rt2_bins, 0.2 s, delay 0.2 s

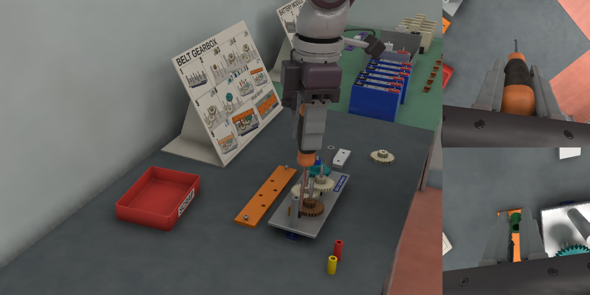R 471 -104 947, 0 1 -100, -100 0 0, 14. L 322 355 1182, 0 0 -100, -53 85 0, 30. Base. Camera 127 1055 1541, 38 -79 -47, -90 -45 2

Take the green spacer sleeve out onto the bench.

0 128 128 110 128 128 128 255 128 128 128 128 128 128 199 128 128 128
